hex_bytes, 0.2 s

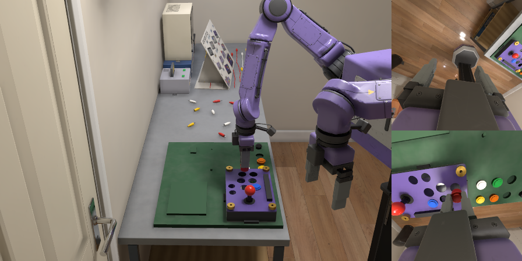R 152 872 1319, 0 100 1, -1 -1 100, 23. L 267 591 780, 0 100 0, -32 0 95, 94. Base. Camera 982, -1 49 87, 100 2 0

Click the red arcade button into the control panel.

83060982C800800800FF8800800800800800800000800800800
